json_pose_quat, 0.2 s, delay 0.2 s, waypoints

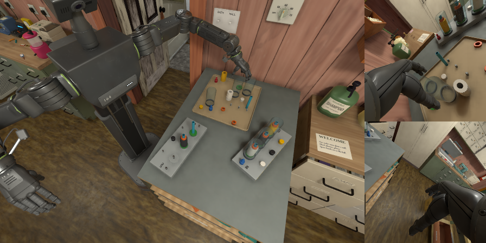R 323 -382 1174, 0 0 -100, 100 0 0, 81, tips 13 -10 103, 18 89 104, 3 90 105, -11 90 102, -24 88 86. L 420 581 1003, 0 0 -100, -98 -17 0, 74, tips 13 4 105, 20 -83 106, 5 -83 106, -8 -34 55, -18 -33 50. Base. Camera 697 -198 1651, -41 41 -81, 75 67 -4
{"right": {"position": [0.323, -0.382, 1.174], "rotation": [0.001, -0.707, -0.707, 0.001], "gripper": 0.081, "thumb": [0.013, -0.010, 0.103], "index": [0.018, 0.089, 0.104], "middle": [0.003, 0.090, 0.105], "ring": [-0.011, 0.090, 0.102], "little": [-0.024, 0.088, 0.086]}, "left": {"position": [0.420, 0.581, 1.003], "rotation": [0.001, 0.766, -0.643, 0.000], "gripper": 0.074, "thumb": [0.013, 0.004, 0.105], "index": [0.020, -0.083, 0.106], "middle": [0.005, -0.083, 0.106], "ring": [-0.008, -0.034, 0.055], "little": [-0.018, -0.033, 0.050]}, "base": [0.000, 0.000, 0.000]}

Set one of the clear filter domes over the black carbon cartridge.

{"left": {"position": [0.421, 0.579, 1.003], "rotation": [-0.001, 0.763, -0.646, -0.001], "thumb": [0.013, 0.003, 0.105], "index": [0.020, -0.082, 0.106], "little": [-0.017, -0.033, 0.049]}}
